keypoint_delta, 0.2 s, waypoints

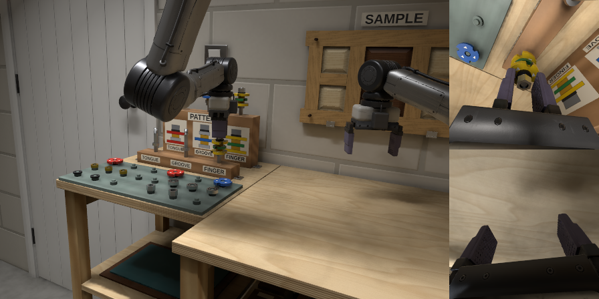R 358 196 856, 0 100 0, 100 0 -8, 94. L -8 199 1023, 0 100 0, 10 0 99, 28. Base. Camera 325, 1 24 97, 100 -3 0

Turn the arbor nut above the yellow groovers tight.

R500500500 L501500499497500485501500518 B500500500
